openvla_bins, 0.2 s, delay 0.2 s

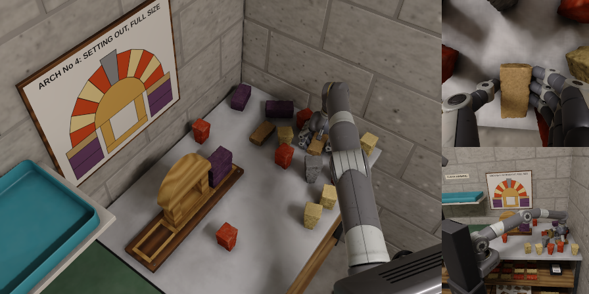R 381 -12 1753, -6 61 79, -89 -39 24, 55, tips 0 -40 176, 30 38 179, 0 38 178, -30 38 179. Base. Camera 1376, -1 -64 -77

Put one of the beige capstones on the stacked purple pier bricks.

128 126 126 128 128 128 60 128 131 127 128 126 128 128 125 128 128 126 128 128 128 128
